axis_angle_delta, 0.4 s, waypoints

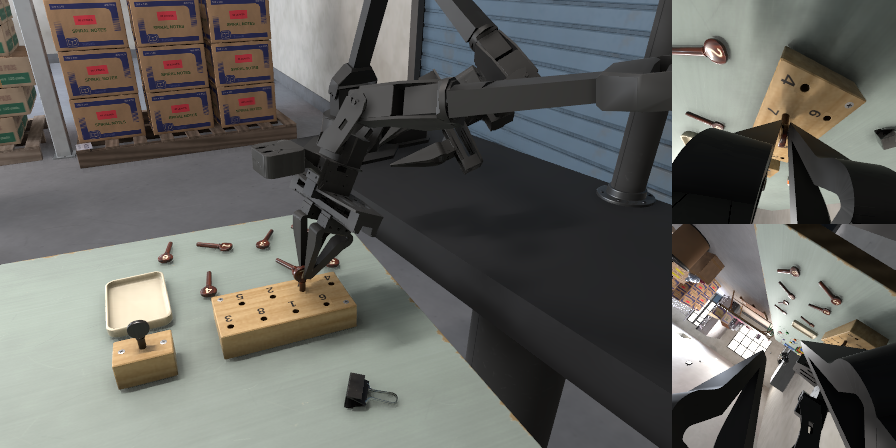R 200 -124 153, 84 -35 -41, -7 69 -72, 34. L 387 -35 61, 43 2 -90, -3 100 1, 7. Camera 602 426 381, -43 -78 -45, -87 49 -1

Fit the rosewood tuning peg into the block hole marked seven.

right position: 0.0 0.0 0.0; rotation: -0.30 -0.82 -0.49 0.1
left position: 0.2 -0.1 0.4; rotation: -0.53 -0.84 -0.11 0.6; gripper: 3.4
